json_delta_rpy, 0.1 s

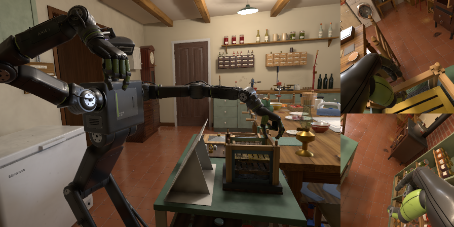R 376 -358 487, 0 0 -100, 100 0 0, 22, tips 15 21 124, 15 72 125, 6 43 74, -10 40 66, -21 39 60. L 743 221 217, 7 -26 -96, -96 -28 0, 30, tips 15 -24 125, 24 -69 125, 6 -69 125, -10 -40 66, -21 -39 60. Base. Camera 847 -871 514, -49 85 -17, 87 49 -4

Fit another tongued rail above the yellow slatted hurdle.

{"right": {"position": {"x": 0.2, "y": -0.8, "z": -0.3}, "grip": 0.22}, "left": {"position": {"x": -10.1, "y": 6.7, "z": 6.6}, "rotation": {"roll": 0.2, "pitch": -0.2, "yaw": 2.0}}}
